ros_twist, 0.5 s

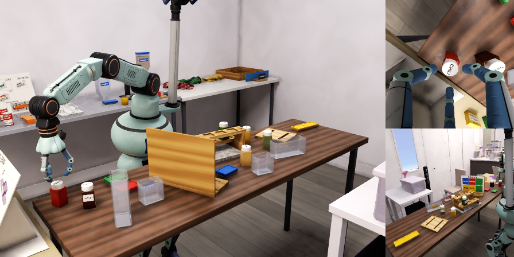R 309 -596 925, 0 1 -100, 97 23 0, 57, tips 0 -36 146, 31 18 146, -32 18 146. Base. Camera 1535 -922 1470, -75 59 -31, 62 78 -2

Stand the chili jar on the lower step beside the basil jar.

twist: {linear: {x: 0.001, y: 0.001, z: -0.065}, angular: {x: -0.01, y: 0.01, z: 0.02}}
gripper: {position: 0.040}
thumb: {thumb_x: 0.000, thumb_y: 0.020, thumb_z: -0.002}
index: {index_x: -0.021, index_y: -0.014, index_z: -0.004}
middle: {middle_x: 0.021, middle_y: -0.012, middle_z: -0.004}
cmd_vel: {linear: {x: 0.000, y: 0.000}, angular: {z: 0.000}}
